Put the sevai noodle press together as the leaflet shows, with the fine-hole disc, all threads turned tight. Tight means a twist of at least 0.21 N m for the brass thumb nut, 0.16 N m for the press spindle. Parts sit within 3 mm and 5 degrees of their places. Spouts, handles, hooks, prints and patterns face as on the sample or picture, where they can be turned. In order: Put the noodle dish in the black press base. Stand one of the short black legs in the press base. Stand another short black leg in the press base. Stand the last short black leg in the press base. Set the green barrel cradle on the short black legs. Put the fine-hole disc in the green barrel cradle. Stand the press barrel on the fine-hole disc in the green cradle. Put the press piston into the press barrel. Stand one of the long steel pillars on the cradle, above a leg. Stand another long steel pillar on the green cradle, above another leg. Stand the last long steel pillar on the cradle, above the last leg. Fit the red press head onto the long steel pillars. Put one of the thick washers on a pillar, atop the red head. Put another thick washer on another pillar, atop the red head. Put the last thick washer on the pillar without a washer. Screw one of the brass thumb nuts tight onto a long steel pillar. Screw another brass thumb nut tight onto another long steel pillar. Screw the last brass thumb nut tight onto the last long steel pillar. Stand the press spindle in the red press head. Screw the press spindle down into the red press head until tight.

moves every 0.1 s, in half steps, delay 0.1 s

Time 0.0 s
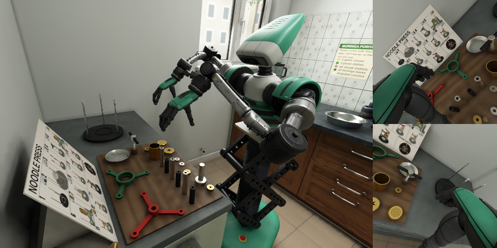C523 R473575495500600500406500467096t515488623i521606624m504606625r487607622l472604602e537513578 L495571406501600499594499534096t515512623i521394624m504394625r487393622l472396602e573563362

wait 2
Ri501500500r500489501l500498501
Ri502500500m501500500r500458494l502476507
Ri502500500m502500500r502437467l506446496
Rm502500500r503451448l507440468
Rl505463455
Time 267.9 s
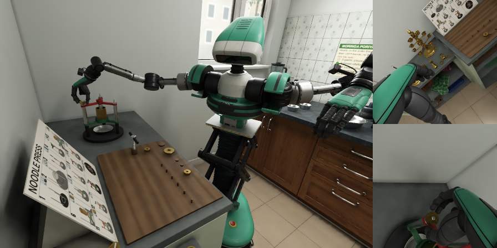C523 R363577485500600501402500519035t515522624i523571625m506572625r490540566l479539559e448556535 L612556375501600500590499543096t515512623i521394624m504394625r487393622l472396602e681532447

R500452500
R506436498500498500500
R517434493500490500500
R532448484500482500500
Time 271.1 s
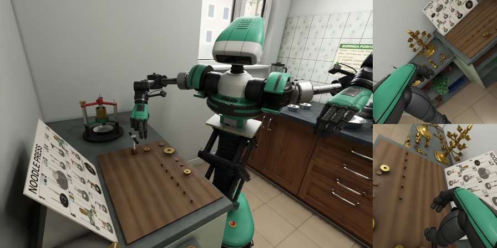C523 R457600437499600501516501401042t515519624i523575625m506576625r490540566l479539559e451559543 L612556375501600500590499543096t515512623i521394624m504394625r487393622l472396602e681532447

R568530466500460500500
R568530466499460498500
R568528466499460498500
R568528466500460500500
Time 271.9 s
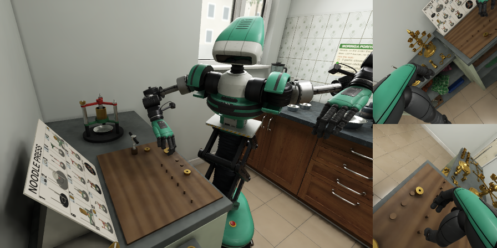C523 R485612423500600501566501425042t515519624i523575625m506576625r490540566l479539559e452576519 L612556375501600500590499543096t515512623i521394624m504394625r487393622l472396602e681532447

R568530466500462500500
R569530468500462500500
R567530469498462501500
R561530469497464499500
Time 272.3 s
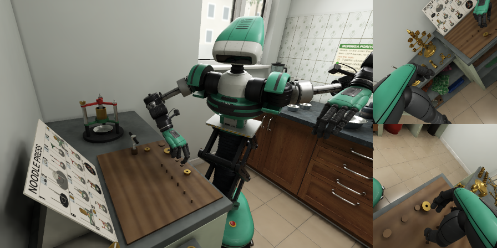C523 R499618416499600501584501446042t515519624i523575625m506576625r490540566l479539559e456582505 L612556375501600500590499543096t515512623i521394624m504394625r487393622l472396602e681532447

R546530476499472498500
R530524485500482500500
hold
R504502498
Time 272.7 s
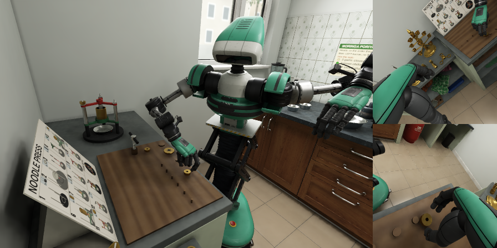C523 R505623413499600501591501458042t515519624i523575625m506576625r490540566l479539559e459585498 L612556375501600500590499543096t515512623i521394624m504394625r487393622l472396602e681532447

hold
hold
R500514500
R501528502t500503500i500498500m500498500
R501536502t500508500i500493500m500492500
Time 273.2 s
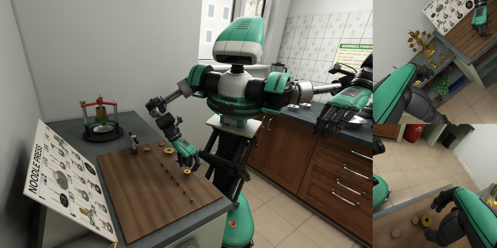C523 R506625413499600501591501458042t515519624i523575625m506576625r490540566l479539559e460586498 L612556375501600500590499543096t515512623i521394624m504394625r487393622l472396602e681532447

R500532500t500511500i500489500m500489500e502504504
R500520500t500510500i500490500m500489500
Rt500499500i500501500m500499500
Rt501504499i500501500m500500499r500500499l500500499
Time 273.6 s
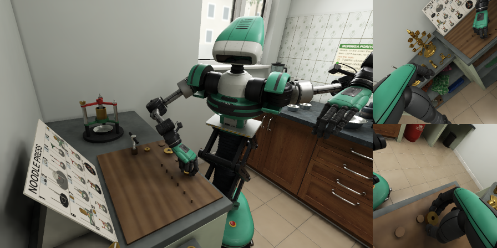C523 R506630413499600501591501458024t515527624i524566625m506566625r490540566l479539559e460586499 L612556375501600500590499543096t515512623i521394624m504394625r487393622l472396602e681532447

Rt501510497i499499499m500498498r500500497l501500497
Ri499496499
R500500500t500505499i500497499r500500497l501501497
Rt500506499i500495499m500495499r500500497
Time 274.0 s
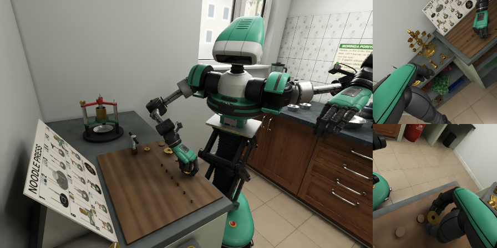C523 R506630413499600501591501458024t515529623i523568625m506567625r490540563l479539557e460586499 L612556375501600500590499543096t515512623i521394624m504394625r487393622l472396602e681532447

R500496500t500507499r500500497l500500498
R500488500t500508498r500500497l500500498
R498474501t501510498m500495499l500500498
R496454502m500494498r500501497l500501498
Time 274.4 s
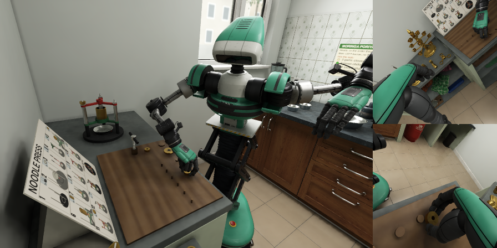C523 R506629413499600501591501458023t515528624i524566625m506566625r490540560l479540554e460586499 L612556375501600500590499543096t515512623i521394624m504394625r487393622l472396602e681532447

R484438513500502500500i499495499l500501498
R462432534500506500500t501512497i499494499m499493498
R437434551500510500500t501513497r499501499l500501499
R422440562502510499500i499493499m500493498l500501499
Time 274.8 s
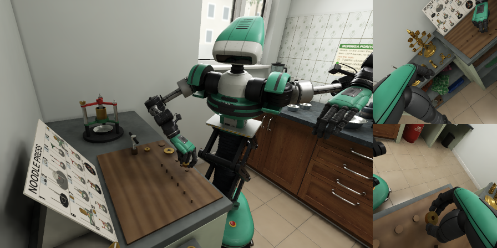C523 R501617417499600501590501456023t515529624i524566625m506566625r490541557l478541552e455581505 L612556375501600500590499543096t515512623i521394624m504394625r487393622l472396602e681532447

R417444566502510499500t501513496r500501499
R416448569502512499500r500502499
R416450569500512500500
R416452569500512500500e484448585
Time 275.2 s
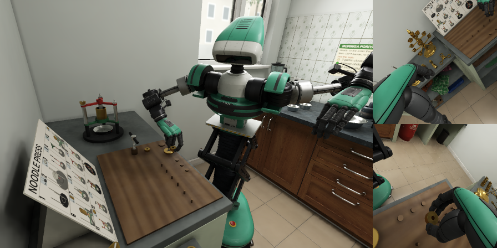C523 R484606430500600501586501448022t515529624i524566626m507566625r490543556l478542551e450573522 L612556375501600500590499543096t515512623i521394624m504394625r487393622l472396602e681532447

R416452567502512499500
R416450567502512499500
R416450567502512499500
R416450567500512500500
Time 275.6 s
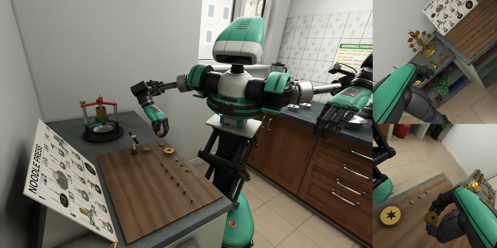C523 R468596444500600500581500441022t515529624i524566626m507566625r490543556l478542551e450563538 L612556375501600500590499543096t515512623i521394624m504394625r487393622l472396602e681532447

R414452568500512500500
R416452569503512501500
R416452569503512501500
R416450567502512499500
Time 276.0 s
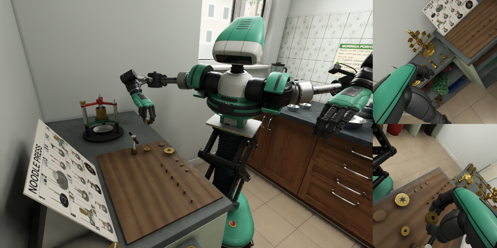C523 R453587456500600500576500435022t515529624i524566626m507566625r490543556l478542551e451555547 L612556375501600500590499543096t515512623i521394624m504394625r487393622l472396602e681532447

R416450567500512500500
R416450569500512500500
R416450569503512501500
R416450567503512501500
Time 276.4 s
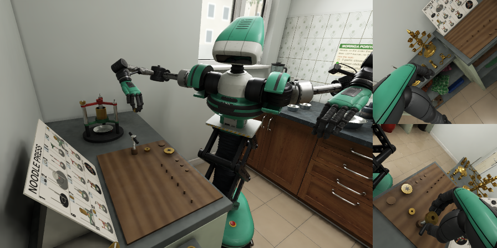C523 R434576471500600500570500428022t515529624i524566626m507566625r490543556l478542551e455545556 L612556375501600500590499543096t515512623i521394624m504394625r487393622l472396602e681532447

R416452567502514499500
R416452567500514500500
R416452567501512502500
R414454568501512502500
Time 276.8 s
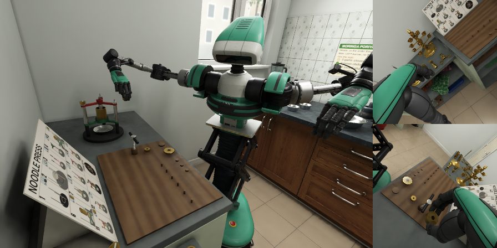C523 R417566485501600500563499422022t515529624i524566626m507566625r490543556l478542551e455546554 L612556375501600500590499543096t515512623i521394624m504394625r487393622l472396602e681532447

R422466562503512501500
R440484548502510499500e482510464
R454496535503506501500t500513497e489492479
R467508525503504501500e498486494
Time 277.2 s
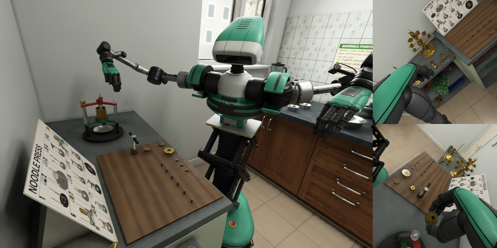C523 R404560497501600499557499418022t515529624i524566626m507566625r490543556l478542551e451548548 L612556375501600500590499543096t515512623i521394624m504394625r487393622l472396602e681532447

R482526514e504490509
R495532504
R500520500
hold
